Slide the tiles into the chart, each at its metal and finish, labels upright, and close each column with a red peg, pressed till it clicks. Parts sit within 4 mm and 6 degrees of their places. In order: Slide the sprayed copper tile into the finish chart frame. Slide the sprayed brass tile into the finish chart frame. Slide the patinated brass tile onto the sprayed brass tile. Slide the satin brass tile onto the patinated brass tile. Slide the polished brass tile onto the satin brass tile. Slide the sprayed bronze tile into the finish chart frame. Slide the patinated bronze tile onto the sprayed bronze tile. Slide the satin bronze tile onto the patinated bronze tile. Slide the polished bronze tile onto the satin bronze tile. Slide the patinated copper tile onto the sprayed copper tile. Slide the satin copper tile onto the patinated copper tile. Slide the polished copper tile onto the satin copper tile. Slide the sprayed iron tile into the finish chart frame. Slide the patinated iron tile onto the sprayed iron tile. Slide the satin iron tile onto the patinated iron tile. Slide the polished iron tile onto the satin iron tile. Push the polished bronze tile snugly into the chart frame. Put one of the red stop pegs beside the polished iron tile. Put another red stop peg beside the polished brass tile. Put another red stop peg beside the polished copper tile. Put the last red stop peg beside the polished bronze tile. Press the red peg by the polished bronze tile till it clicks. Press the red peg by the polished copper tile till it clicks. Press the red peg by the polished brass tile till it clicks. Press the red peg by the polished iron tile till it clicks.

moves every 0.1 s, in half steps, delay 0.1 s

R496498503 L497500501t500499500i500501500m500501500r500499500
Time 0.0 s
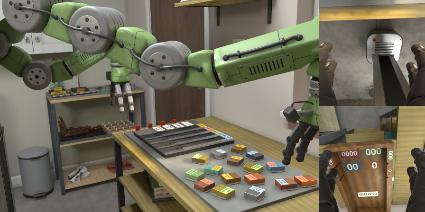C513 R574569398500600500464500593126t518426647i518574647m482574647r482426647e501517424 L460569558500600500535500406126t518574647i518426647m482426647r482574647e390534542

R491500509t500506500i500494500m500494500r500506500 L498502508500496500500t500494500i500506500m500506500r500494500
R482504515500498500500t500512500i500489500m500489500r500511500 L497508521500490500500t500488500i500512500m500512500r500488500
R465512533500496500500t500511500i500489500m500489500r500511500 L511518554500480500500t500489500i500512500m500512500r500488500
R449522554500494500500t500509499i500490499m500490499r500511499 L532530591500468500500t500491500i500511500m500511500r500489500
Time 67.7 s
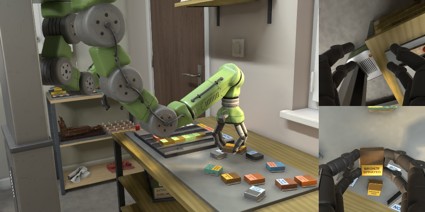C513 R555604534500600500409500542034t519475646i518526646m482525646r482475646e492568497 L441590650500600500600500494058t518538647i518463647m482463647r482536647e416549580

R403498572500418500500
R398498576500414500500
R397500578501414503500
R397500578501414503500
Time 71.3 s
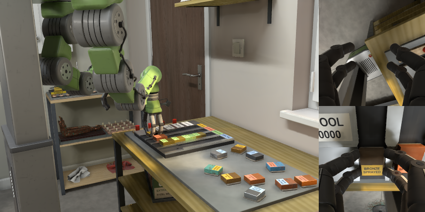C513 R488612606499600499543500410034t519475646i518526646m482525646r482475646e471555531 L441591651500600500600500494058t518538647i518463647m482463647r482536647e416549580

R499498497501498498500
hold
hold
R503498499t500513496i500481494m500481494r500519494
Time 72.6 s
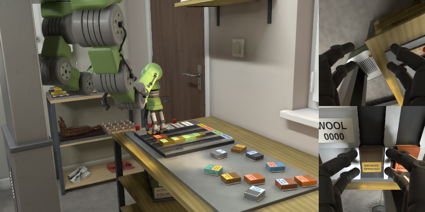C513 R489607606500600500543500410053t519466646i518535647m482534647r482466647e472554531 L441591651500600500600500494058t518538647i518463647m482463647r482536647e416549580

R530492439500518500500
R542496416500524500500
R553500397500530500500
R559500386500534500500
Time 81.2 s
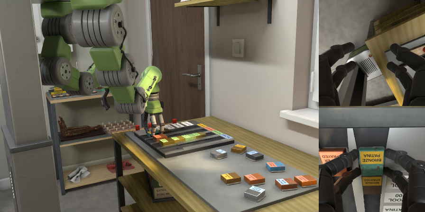C513 R489612606500600500456500590040t519472646i518528647m482528647r482472647e471558531 L441591650500600500600500494058t518538647i518463647m482463647r482536647e416549580

R503466495t500492500i500508500m500509500r500488500
R507468483500502500500i500507500r500492500
R517478466r500497500
R531488440500502500500
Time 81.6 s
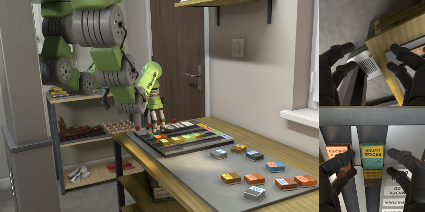C513 R490607605500600500457500590055t519464646i518535647m482536647r482463647e472558531 L441591651500600500600500494058t518538647i518463647m482463647r482536647e416549580

R544494417500502500500r500501500
R553500397500504500500
R560500389499504502500
R562500385497504501500
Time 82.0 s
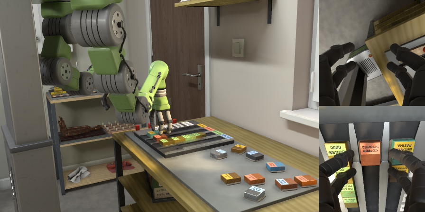C513 R498605590500600501458499591057t519464646i518537647m482537647r482463647e474566520 L441591650500600500600500494058t518538647i518463647m482463647r482536647e416549580

R562500385498504499500
R563502384498506499500
R563502384
R563502384497504501500
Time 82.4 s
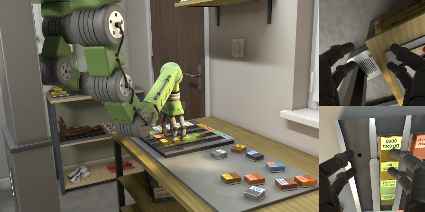C513 R511605566500600501462499592057t519464646i518537647m482537647r482463647e475571504 L441591650500600500600500494058t518538647i518463647m482463647r482536647e416549580

R563500384498504499500
R563500384498504499500
R563500384498504499500
R563500384498506499500
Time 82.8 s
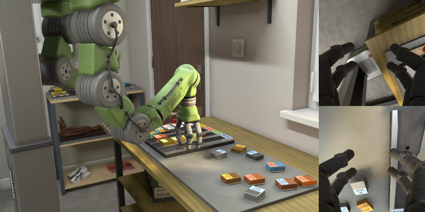C513 R524605543500600501464499593057t519464646i518537647m482537647r482463647e473571491 L441590650500600500600500494058t518538647i518463647m482463647r482536647e416549580

R563500384
R563500384497504498500
R563502384497504498500
R562500388498506499500
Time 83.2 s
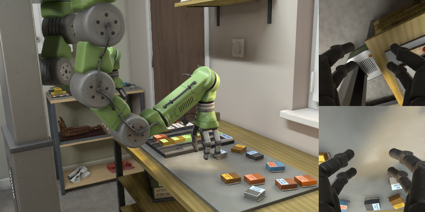C513 R537605519500600501467499594057t519464646i518537647m482537647r482463647e474570485 L441590650500600500600500494058t518538647i518463647m482463647r482536647e416549580

R557502394
R545504415
R532510438498502499500
R519516465
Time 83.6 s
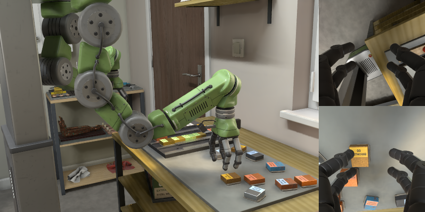C513 R549606497500600501470499595057t519464646i518537647m482537647r482463647e479570481 L441590650500600500600500494058t518538647i518463647m482463647r482536647e416549580

R509518484
hold
hold
R498500499
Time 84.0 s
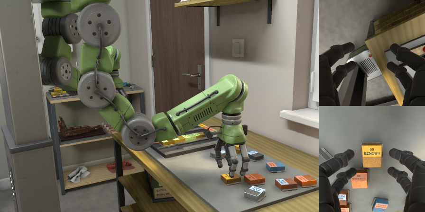C513 R551609494500600501470499596057t519464646i518537647m482537647r482463647e479571480 L441590650500600500600500494058t518538647i518463647m482463647r482536647e416549580

hold
hold
hold
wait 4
R497508501t500505500i500495500m500495500r500505500
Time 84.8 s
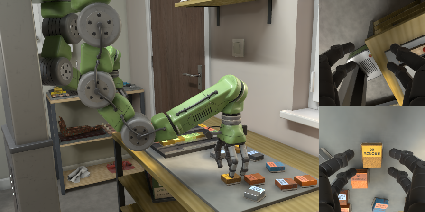C513 R551609494500600501470500596057t519463646i518537647m482537647r482463647e479571480 L441590650500600500600500494058t518538647i518463647m482463647r482536647e416549580

R497518501
R497526501t500505500i500495500m500495500r500505500
R498530499t500505500i500495500m500495500r500505500
R498522499t500505500i500495500m500495500r500505500
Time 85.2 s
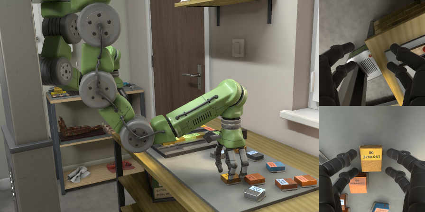C513 R551614494500600500470500595046t519469647i518531647m482532647r482468647e478573480 L441590650500600500600500494058t518538647i518463647m482463647r482536647e416549580

R498510499t500505500i500495500m500495500r500505500
Rt500505500i500495500m500495500r500505500
Rt500505500i500495500m500495500r500505500
Rt500499500i500499500m500495500r500501500
R498498499t500506498i500490497m500491497r500509497
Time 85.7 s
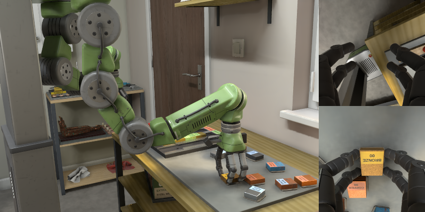C513 R551615494500600501470500596038t519474647i518528647m482527647r482473647e478573480 L441590650500600500600500494058t518538647i518463647m482463647r482536647e416549580

R498486499t500513496i500481494m500482494r500519494
R498472499t500519493i500474490m500475490r500527490
R497454501i500475491m500476491
R495448504r500525491
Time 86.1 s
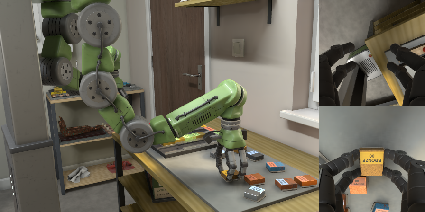C513 R551610494500600501470500596034t519475646i518526646m482525646r482475646e478572480 L441590650500600500600500494058t518538647i518463647m482463647r482536647e416549580

R484456521t500517494
R469474540
R451490564499498502500
R435496583499496502500
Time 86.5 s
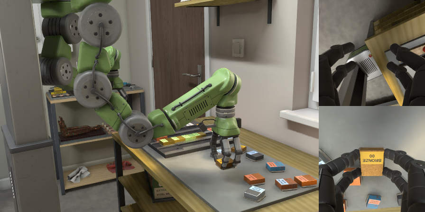C513 R546604500501600500470500596034t519475646i518526646m482525646r482475646e477569481 L441590650500600500600500494058t518538647i518463647m482463647r482536647e416549580

R426500596500496500500
R421500600500496500500
R420500602502496501500
R422500603502496501500
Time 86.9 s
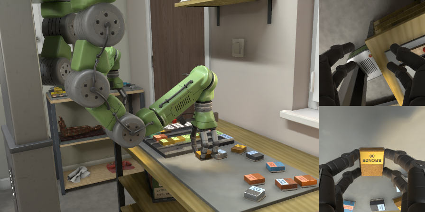C513 R529604523501600499467501594034t519475646i518526646m482525646r482475646e469569484 L441590650500600500600500494058t518538647i518463647m482463647r482536647e416549580

R422500603502496501500
R422500603502496501500
R422498603503496502500
R422498603503496502500
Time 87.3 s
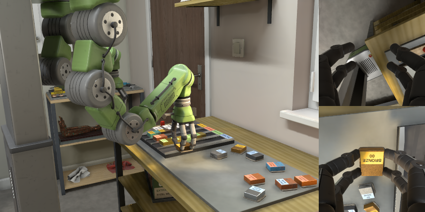C513 R515604542501600499465501594034t519475646i518526646m482525646r482475646e468569487 L441590650500600500600500494058t518538647i518463647m482463647r482536647e416549580

R420498602502496501500
R422498603502496501500
R422498603502496501500
R422498603503496502500
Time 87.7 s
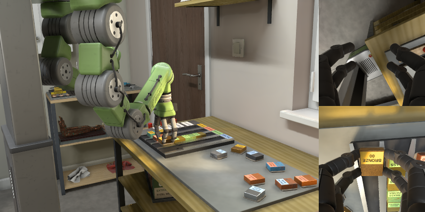C513 R497604566501600499462501592034t519475646i518526646m482525646r482475646e469569500 L441590650500600500600500494058t518538647i518463647m482463647r482536647e416549580

R422498603503496502500
R423498601502496501500
R426496596502496501500
R432498588502496501500
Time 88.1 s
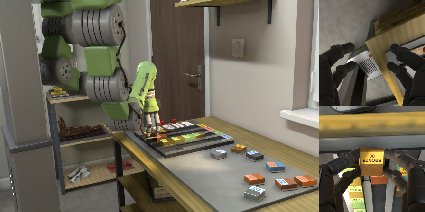C513 R481604588501600499459501591034t519475646i518526646m482525646r482475646e466566516 L441591651500600500600500494058t518538647i518463647m482463647r482536647e416549580

R449504568
R465512547503498502500
R482518524
R493516508
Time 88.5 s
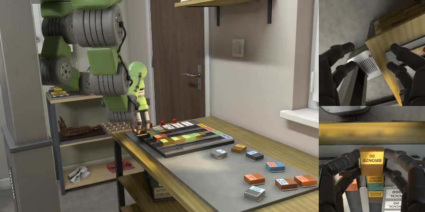C513 R473606598500600499458501591034t519475646i518526646m482525646r482475646e464563524 L440591651500600500600500494058t518538647i518463647m482463647r482536647e416549580

R501510498
hold
R499500497
hold
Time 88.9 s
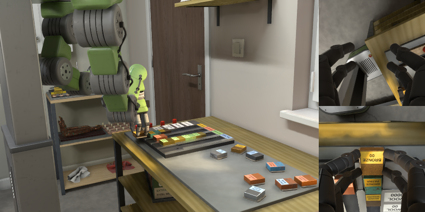C513 R473608599500600500458500591034t519475646i518526646m482521645r482478645e464564524 L441590650500600500600500494058t518538647i518463647m482463647r482536647e416549580

hold
R499500497504500493500
R499504497508498486500
R500506496512498479500
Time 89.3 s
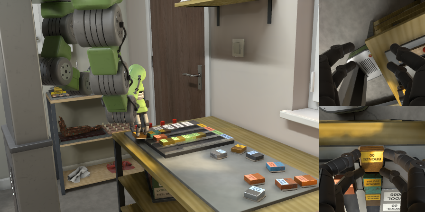C513 R473609599505600503457500590034t519475646i518526646m482521645r482479645e463565523 L441591651500600500600500494058t518538647i518463647m482463647r482536647e416549580

R505506498514498476500
R516504504511498481500
R527502513
R537500516502500497500
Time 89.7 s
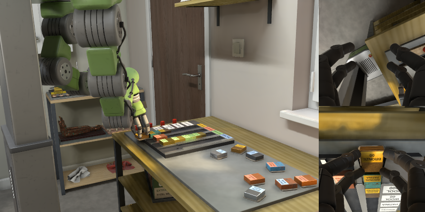C513 R475610600517598510456499590034t519475646i518526646m482521645r482479645e461567519 L440590650500600500600500494058t518538647i518463647m482463647r482536647e416549580

R542498519
R541498516
R538498514
R528498511
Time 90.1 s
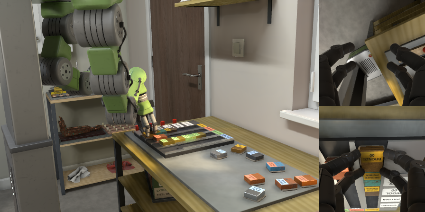C513 R484610604517598510456499590034t519475646i518526646m482521645r482479645e464565523 L441591651500600500600500494058t518538647i518463647m482463647r482536647e416549580

R519498506
hold
hold
hold
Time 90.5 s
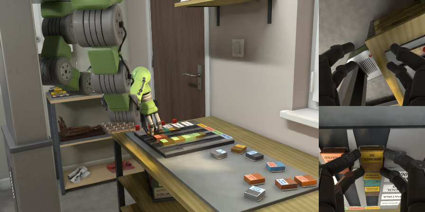C513 R487610606518598510456499590034t519475646i518526646m482521645r482479645e466564524 L441591651500600500600500494058t518538647i518463647m482463647r482536647e416549580

hold
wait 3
R503498499t500509498i500487497m500489497r500510497
R504498500t500499500i500499500m500499500r500501500
R504498500i500501500m500501500r500499500
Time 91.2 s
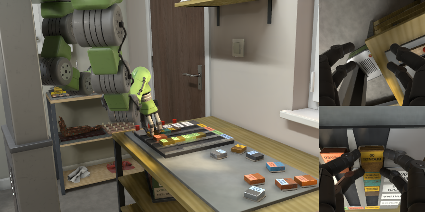C513 R488610606518598510456499590036t519474646i518526647m482521646r482478645e466564525 L441591650500600500600500494058t518538647i518463647m482463647r482536647e416549580

Rt500499500i500501500m500502500r500498500
R499496497t500499500i500502500m500503500r500497500
R499492497t500498500i500502500m500504500r500496500
R499480497t500491500i500509500m500511501r500489501
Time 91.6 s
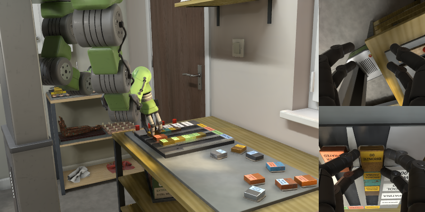C513 R488610606518598510456499590040t519473646i518529647m482523646r482476646e466563525 L441591651500600500600500494058t518538647i518463647m482463647r482536647e416549580

R502468497500498500500t500491500m500512501r500488501
R509470491500488500500
R520480484499474502500m500506500
R538492473498454503500r500497500
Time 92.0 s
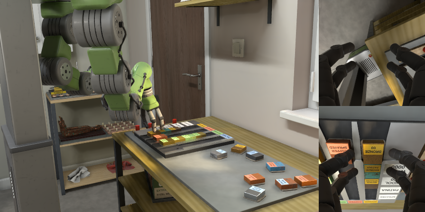C513 R489605605517598511451499587056t519464646i518536647m482535647r482465647e466563525 L441591651500600500600500494058t518538647i518463647m482463647r482536647e416549580

R555496467498436503500
R566500459496424503500r500499500
R572498458496416503500
R573498456497412501500
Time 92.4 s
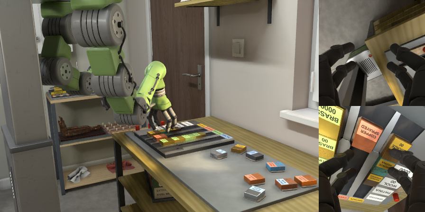C513 R503604597507599515413498548057t519464646i518537647m482537646r482463646e474565519 L441590650500600500600500494058t518538647i518463647m482463647r482536647e416549580

R573498456496410500500
R573498456494410499500
R572498458494410499500
R571500455497412498500
